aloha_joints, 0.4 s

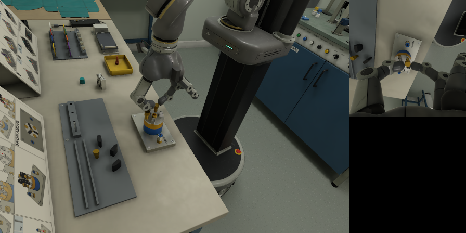R joints 15 38 47 108 -52 58 -148, 542 192 938, 0 0 -100, -100 -6 0, 13, tips 0 -20 158, 30 123 159, 0 17 160, -30 124 157. Torso joints 774. Base. Camera 841 601 1357, -51 -55 -66, -81 56 16
[0.260, 0.668, 0.814, 1.891, -0.907, 1.005, -2.590, 0.09, 0.000, -0.020, 0.158, 0.030, 0.123, 0.159, 0.000, 0.017, 0.160, -0.030, 0.124, 0.157, 0.774, 0.000, 0.000, 0.000]

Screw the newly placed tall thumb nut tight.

[0.255, 0.666, 0.808, 1.891, -0.901, 1.003, -2.569, 0.06, 0.000, -0.016, 0.158, 0.030, 0.125, 0.157, 0.000, 0.014, 0.160, -0.030, 0.124, 0.158, 0.774, 0.000, 0.000, 0.000]
